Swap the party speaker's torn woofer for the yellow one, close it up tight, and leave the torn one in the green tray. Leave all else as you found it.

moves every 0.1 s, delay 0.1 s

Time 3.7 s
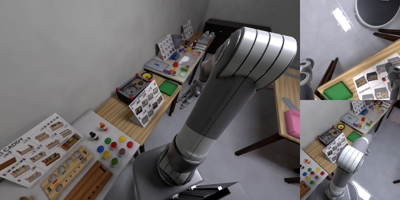C550 R582653379500600500405500468152t500407676i530621661m500590678r470621661e550528303

Ri500503497r500503497
hold
R500503500
R500510500e500509501
R500518500e500518500
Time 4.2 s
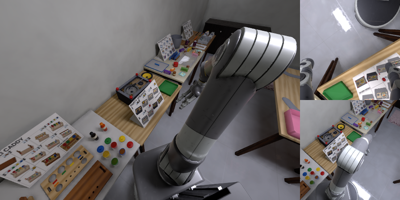C550 R582654379500600500405500468152t500407676i530625657m500590678r470625657e550528304

R500523500e500522500
R500525500e501522502
R500523500e501521501
R500519500e500520499
R500513500e498519497
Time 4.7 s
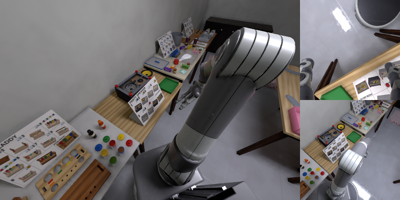C550 R582655378500600500405500468152t500407676i530625657m500590678r470625657e551528304

Re498511497
R500501500
hold
hold
hold
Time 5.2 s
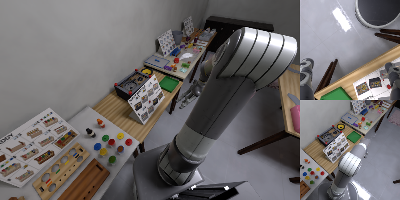C550 R582653379500600500405500468152t500407676i530625657m500590678r470625657e550528303

hold
B499500494
B497500485
B495500474
B492500463
R501500499 B490500453
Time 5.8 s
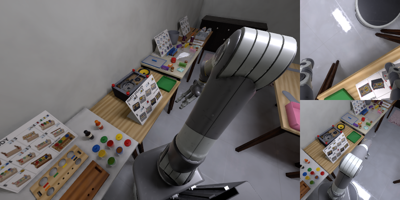C550 R582653379500600500405500468152t500407676i530625657m500590678r470625657e550528303

B489501445
B488501438
R501500500 B486501432
B485501427
B485501424
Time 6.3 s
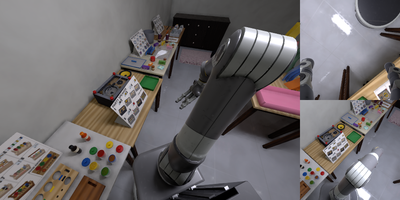C550 R583653378500600500405500468152t500407676i530625657m500590678r470625657e551528303

B484501422
B484501422
B484501423
B485501426
B486501431
